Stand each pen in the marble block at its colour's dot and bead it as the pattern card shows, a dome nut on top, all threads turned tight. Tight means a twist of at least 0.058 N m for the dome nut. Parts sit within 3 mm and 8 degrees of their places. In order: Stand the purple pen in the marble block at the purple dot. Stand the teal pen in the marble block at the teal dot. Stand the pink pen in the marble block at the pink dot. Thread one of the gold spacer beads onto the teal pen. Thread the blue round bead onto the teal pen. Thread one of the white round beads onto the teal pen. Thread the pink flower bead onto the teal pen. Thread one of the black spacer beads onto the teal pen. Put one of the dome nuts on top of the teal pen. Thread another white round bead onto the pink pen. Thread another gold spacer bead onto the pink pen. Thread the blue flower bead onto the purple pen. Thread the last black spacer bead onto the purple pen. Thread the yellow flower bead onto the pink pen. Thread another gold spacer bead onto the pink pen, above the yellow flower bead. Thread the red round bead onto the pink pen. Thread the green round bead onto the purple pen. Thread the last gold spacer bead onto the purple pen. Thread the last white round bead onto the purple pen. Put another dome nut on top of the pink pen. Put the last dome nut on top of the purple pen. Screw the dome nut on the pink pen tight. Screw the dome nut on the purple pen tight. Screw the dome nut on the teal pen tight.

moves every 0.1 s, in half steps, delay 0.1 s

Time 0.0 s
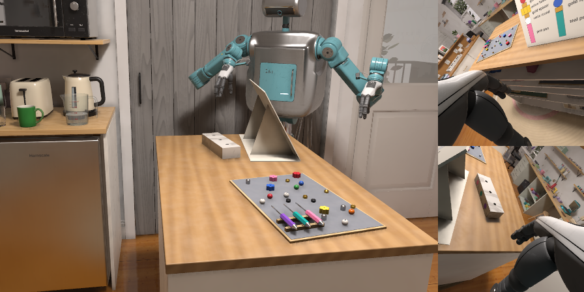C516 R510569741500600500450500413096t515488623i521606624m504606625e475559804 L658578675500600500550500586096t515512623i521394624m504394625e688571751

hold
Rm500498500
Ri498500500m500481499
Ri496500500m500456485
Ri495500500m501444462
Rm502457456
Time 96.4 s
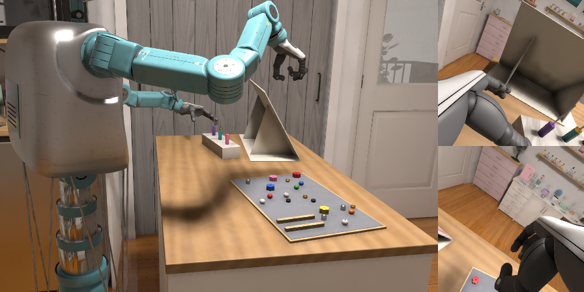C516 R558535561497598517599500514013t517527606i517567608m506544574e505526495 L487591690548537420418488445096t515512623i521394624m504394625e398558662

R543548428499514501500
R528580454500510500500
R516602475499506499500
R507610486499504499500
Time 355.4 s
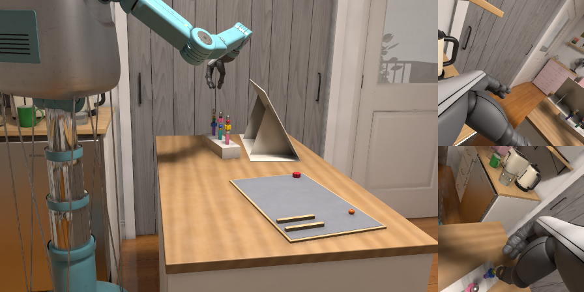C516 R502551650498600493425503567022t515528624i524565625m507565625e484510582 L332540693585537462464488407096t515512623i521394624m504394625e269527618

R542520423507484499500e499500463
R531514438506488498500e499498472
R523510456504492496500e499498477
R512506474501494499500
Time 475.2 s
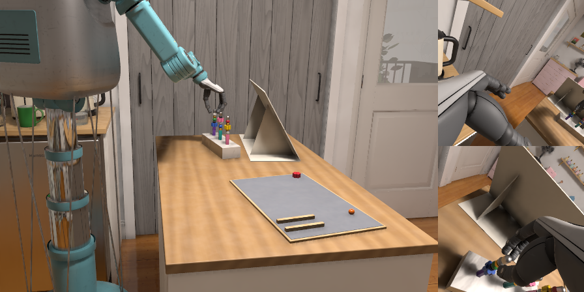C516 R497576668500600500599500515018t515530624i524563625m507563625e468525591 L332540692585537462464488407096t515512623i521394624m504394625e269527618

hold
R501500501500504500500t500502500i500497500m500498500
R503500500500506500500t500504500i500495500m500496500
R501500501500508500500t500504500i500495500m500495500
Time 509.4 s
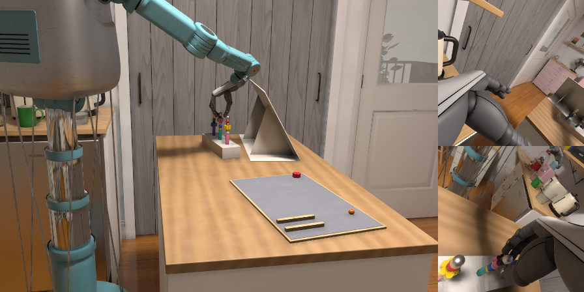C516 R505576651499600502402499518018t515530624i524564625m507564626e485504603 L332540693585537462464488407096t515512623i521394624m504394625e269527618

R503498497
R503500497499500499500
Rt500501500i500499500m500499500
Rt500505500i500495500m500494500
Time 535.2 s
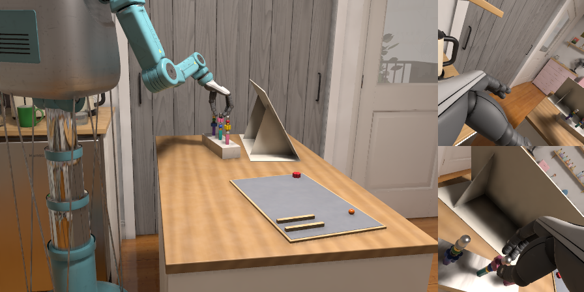C516 R504576651500600500600500509018t515530624i524564625m507564625e455533579 L332540693585537462464488407096t515512623i521394624m504394625e269527618

hold
R500500500500504500500t500505500i500496500m500495500
R499500501500506500500
R499500501500508500500i500496500m500495500
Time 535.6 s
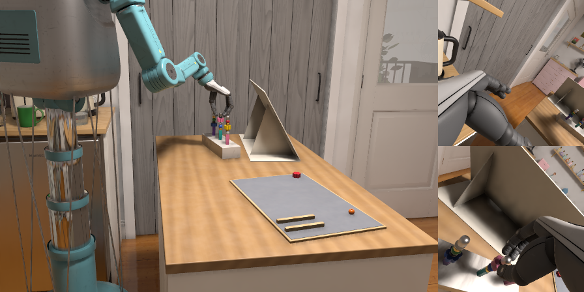C516 R504576651500600500600500507012t515533624i524561625m507561625e454533580 L332540693585537462464488407096t515512623i521394624m504394625e269527618

R500500500500508500500t500503500i500496500m500496500
R500500500500506500500t501507498i499497499m500497499
R500500500500506500500t502516494i499493497m499493496
R500500500500508500500
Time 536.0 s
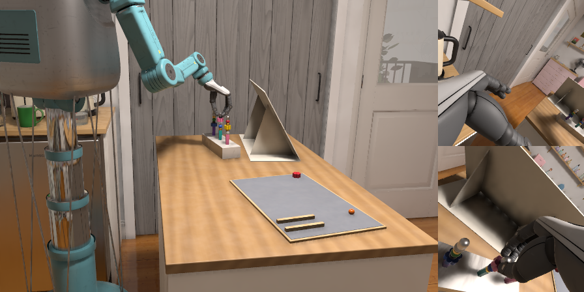C516 R504576651500600500600500502006t516537624i523558625m506558625e454533581 L332540693585537462464488407096t515512623i521394624m504394625e269527618

R500500500500514500500t501513495i499494498m499493497
R503498500500542500500m500492497
R503498500500574500500t501513496
R500500503500590500500t501514495i499494498m500491496e483492598
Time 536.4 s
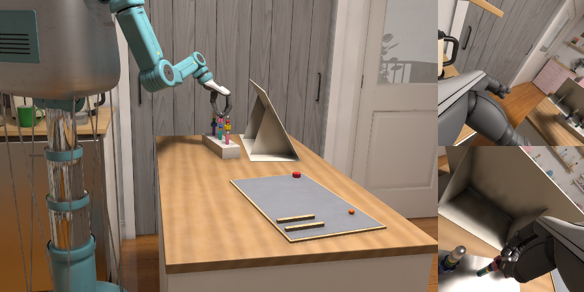C516 R504576651499600500596501471005t515538623i524557624m506558625e450534591 L332540692585537462464488407096t515512623i521394624m504394625e269527618

R500500503500594500500t502515495
R501500501500594500500t503516494i499494498
R501498501499592501500t505516494m499490495
R501498501497592500500t506515495i499496499
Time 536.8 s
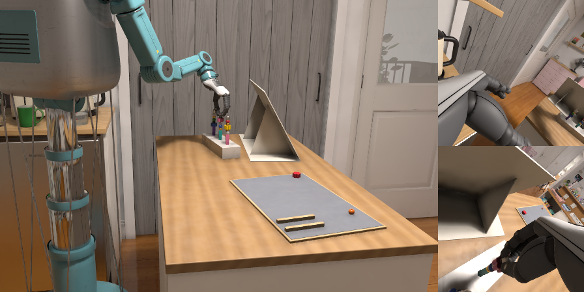C516 R504576651499600501556501417004t512538623i524555624m506559625e449528612 L332540693585537462464488407096t515512623i521394624m504394625e269527618

R501498501499586499500t507514495m499490496
R500498500500554500500t507513496i499497499m500491496
R500498500500520500500t507512496
R501498499500504500500t507510497m500492496
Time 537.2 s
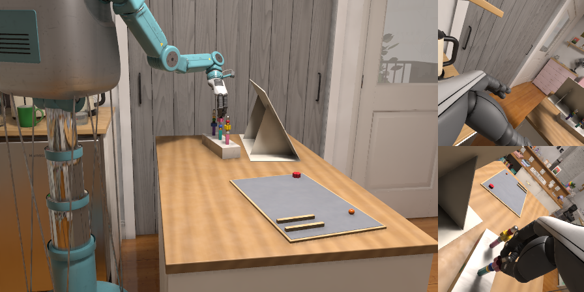C516 R504576652499600500518500402004t512539623i524556624m507558625e452521623 L332540693585537462464488407096t515512623i521394624m504394625e269527618

Rt507510497i498497499
Rt505507498i499498499m499494498
R500498500500496500500t501503499i500499499m500498499
R500498500500494500500t499500500i501500500m500501500
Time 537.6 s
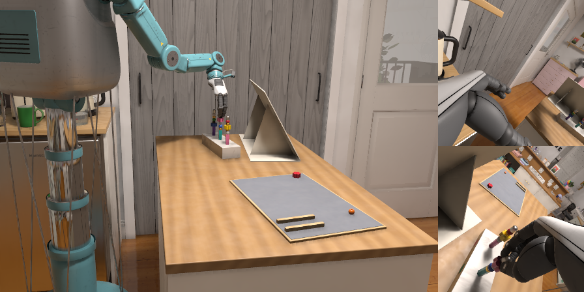C516 R504576652499600500518500402005t513538624i524557624m506559625e452521622 L332540693585537462464488407096t515512623i521394624m504394625e269527618

R500500500500494500500t499499500i500501500m500502500
R500500500500488500500t500499500i500502500m500502500
R499500499500462500500t500498500i500503500m500502500
R499500499500434500500t500496500i500504500m500504500
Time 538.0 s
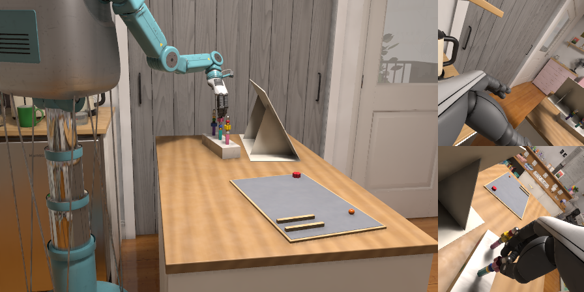C516 R504576652500600500532500405009t512536624i524559625m506561625e451524619 L332540693585537462464488407096t515512623i521394624m504394625e269527618

R497500500500418500500e484548421
R499500499500416500500t501497500m500502500
R497502497500416500500t502497500i500502501
R499502499501416501500
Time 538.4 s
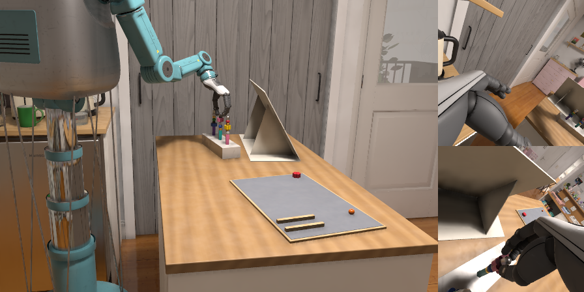C516 R504576651500600500581500441016t513532624i524562625m506564625e449532602 L332540693585537462464488407096t515512623i521394624m504394625e269527618

R499500499501416501500t502498501
R499500499500424500500e524504412
R499500499500452500500
hold
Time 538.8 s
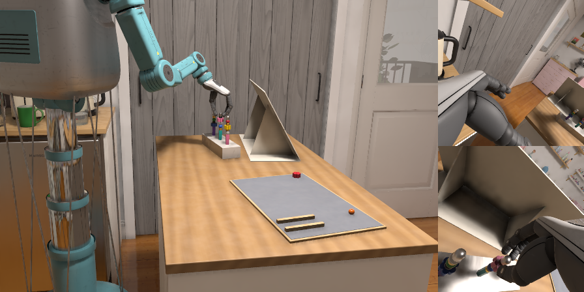C516 R503576651500600499599500489019t515530625i524563626m506564625e452534586 L332540692585537462464488407096t515512623i521394624m504394625e269527618

hold
hold
Rt500504500i499496500m500497500
R500500500500506500500t500507500i499494500m500495500
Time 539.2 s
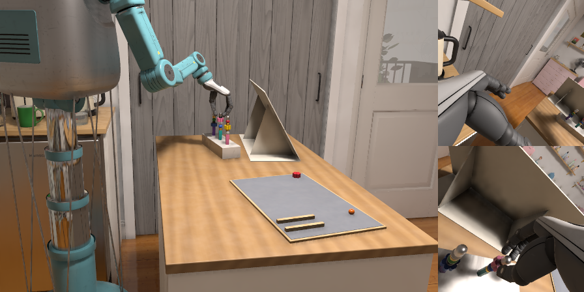C516 R504576651500600499599500489018t515530625i524563626m506564625e452534585 L332540693585537462464488407096t515512623i521394624m504394625e269527618

R500500503500508500500m500495500
R500500503500508500500t500505500i500496500m500495500
R500500500500508500500t501505498i500497499m500498499
R500500500500508500500t501511496i499495498m500496498
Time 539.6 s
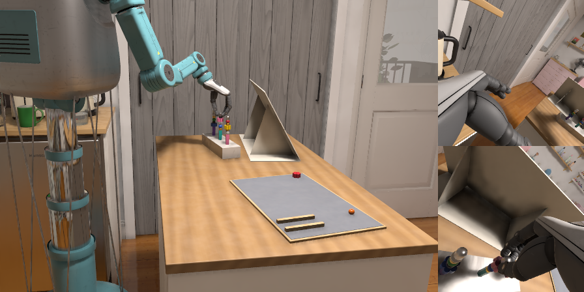C516 R504576651500600500599500483007t515536625i524558626m506559626e452534587 L332540693585537462464488407096t515512623i521394624m504394625e269527618

R500500500500506500500t502513495i499494497m500495497
R500500500500514500500t501511496
R503500500500548500500t501509497i499495498
R503500500500584500500t501510496i499494498
